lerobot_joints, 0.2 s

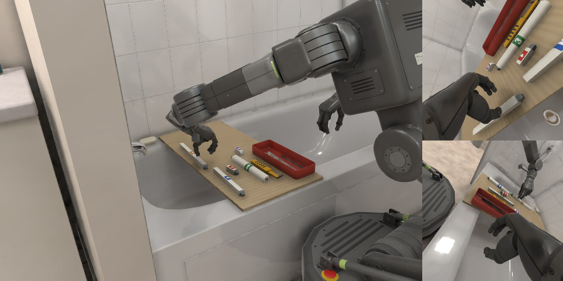R joints 17 43 -9 123 68 -76 -47, 398 -207 114, 0 0 -100, 27 96 0, 34, tips 15 22 124, 24 71 125, 6 71 125, -10 40 66, -21 39 59. L joints 84 38 -84 59 120 -49 -107, 663 213 66, 33 -5 -94, 14 99 0, 37, tips 15 -21 124, 24 -73 125, 6 -73 125, -10 -40 66, -21 -39 60. Torso joints 52. Base. Camera -392 860 660, 77 -50 -41, -57 -82 -8
{"right_j1.pos": 16.6, "right_j2.pos": 42.5, "right_j3.pos": -8.9, "right_j4.pos": 122.9, "right_j5.pos": 67.6, "right_j6.pos": -75.8, "right_j7.pos": -46.5, "right_grip.pos": 35, "right_thumb_x.pos": 15.0, "right_thumb_y.pos": 22.1, "right_thumb_z.pos": 124.4, "right_index_x.pos": 23.9, "right_index_y.pos": 70.9, "right_index_z.pos": 125.3, "right_middle_x.pos": 6.3, "right_middle_y.pos": 71.3, "right_middle_z.pos": 125.1, "right_ring_x.pos": -9.6, "right_ring_y.pos": 40.1, "right_ring_z.pos": 65.8, "right_little_x.pos": -21.0, "right_little_y.pos": 39.2, "right_little_z.pos": 59.4, "left_j1.pos": 84.4, "left_j2.pos": 38.2, "left_j3.pos": -83.8, "left_j4.pos": 58.7, "left_j5.pos": 119.8, "left_j6.pos": -48.6, "left_j7.pos": -107.2, "left_grip.pos": 39, "left_thumb_x.pos": 15.0, "left_thumb_y.pos": -20.9, "left_thumb_z.pos": 124.3, "left_index_x.pos": 23.8, "left_index_y.pos": -72.9, "left_index_z.pos": 125.2, "left_middle_x.pos": 6.2, "left_middle_y.pos": -72.9, "left_middle_z.pos": 125.4, "left_ring_x.pos": -9.7, "left_ring_y.pos": -40.4, "left_ring_z.pos": 65.9, "left_little_x.pos": -21.1, "left_little_y.pos": -39.3, "left_little_z.pos": 59.6, "t1.pos": 51.9, "forward.pos": 0.0, "left.pos": 0.0, "turn_left.pos": 0.0}

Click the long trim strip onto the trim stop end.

{"right_j1.pos": 16.6, "right_j2.pos": 42.5, "right_j3.pos": -8.9, "right_j4.pos": 122.9, "right_j5.pos": 67.6, "right_j6.pos": -75.7, "right_j7.pos": -46.5, "right_grip.pos": 36, "right_thumb_x.pos": 14.5, "right_thumb_y.pos": 21.9, "right_thumb_z.pos": 124.3, "right_index_x.pos": 24.0, "right_index_y.pos": 70.2, "right_index_z.pos": 125.1, "right_middle_x.pos": 6.3, "right_middle_y.pos": 71.3, "right_middle_z.pos": 125.0, "right_ring_x.pos": -9.6, "right_ring_y.pos": 40.1, "right_ring_z.pos": 65.8, "right_little_x.pos": -21.6, "right_little_y.pos": 39.3, "right_little_z.pos": 58.8, "left_j1.pos": 84.0, "left_j2.pos": 32.9, "left_j3.pos": -79.7, "left_j4.pos": 46.2, "left_j5.pos": 122.5, "left_j6.pos": -51.5, "left_j7.pos": -117.8, "left_grip.pos": 39, "left_thumb_x.pos": 15.0, "left_thumb_y.pos": -21.1, "left_thumb_z.pos": 124.3, "left_index_x.pos": 23.7, "left_index_y.pos": -73.2, "left_index_z.pos": 125.2, "left_middle_x.pos": 6.2, "left_middle_y.pos": -73.0, "left_middle_z.pos": 125.3, "left_ring_x.pos": -9.8, "left_ring_y.pos": -41.0, "left_ring_z.pos": 66.2, "left_little_x.pos": -20.7, "left_little_y.pos": -39.4, "left_little_z.pos": 59.7, "t1.pos": 52.2, "forward.pos": 0.0, "left.pos": 0.0, "turn_left.pos": 0.0}
